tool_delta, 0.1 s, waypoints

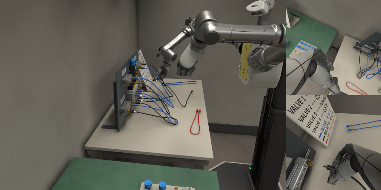R 93 620 1849, -58 74 -33, 20 52 83, 0, tips 18 40 122, 19 62 123, 7 48 68, -11 46 60. L 192 296 1035, 25 66 70, 67 -64 37, 12, tips 16 -31 122, 18 -71 124, 7 -47 80, -11 -43 71. Base. Camera 759, 0 37 93, 100 0 0

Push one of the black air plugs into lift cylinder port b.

R520508529503500500500t504528486i505475484m500501499r500500500 L500500500500500500501t500500500i500500500m501500499r500500500 B500501500
